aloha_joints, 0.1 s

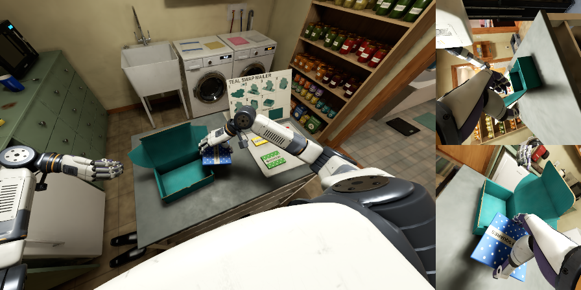R joints 26 46 -34 112 72 -72 -31, 464 -168 136, 0 0 -100, 34 94 0, 96, tips 14 -19 119, 21 116 118, 4 116 119, -12 116 116, -28 112 97. L joints 32 38 -16 78 104 -103 -147, 528 235 184, 40 -68 -62, 86 51 0, 57, tips 15 -11 125, 21 -83 125, 4 -83 125, -12 -83 122, -27 -86 109. Torso joints 819. Base. Head -23 53. Camera 119 -29 682, 56 -23 -80, -39 -92 0
[0.559, 0.660, -0.281, 1.370, 1.813, -1.801, -2.564, 0.59, 0.015, -0.011, 0.125, 0.021, -0.083, 0.125, 0.004, -0.083, 0.125, -0.012, -0.083, 0.122, -0.027, -0.086, 0.109, 0.453, 0.799, -0.590, 1.953, 1.249, -1.252, -0.538, 1.00, 0.014, -0.019, 0.119, 0.021, 0.116, 0.118, 0.004, 0.116, 0.119, -0.012, 0.116, 0.116, -0.028, 0.112, 0.097, 0.819, 0.000, 0.000, 0.000, -0.398, 0.921]

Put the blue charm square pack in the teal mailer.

[0.559, 0.660, -0.280, 1.369, 1.814, -1.801, -2.565, 0.59, 0.015, -0.011, 0.125, 0.021, -0.083, 0.125, 0.004, -0.083, 0.125, -0.012, -0.084, 0.122, -0.028, -0.085, 0.109, 0.550, 0.657, -0.698, 1.904, 1.219, -1.314, -0.581, 1.00, 0.013, 0.009, 0.125, 0.020, 0.098, 0.123, 0.004, 0.105, 0.121, -0.011, 0.110, 0.118, -0.028, 0.112, 0.097, 0.819, 0.000, 0.000, 0.000, -0.400, 0.920]
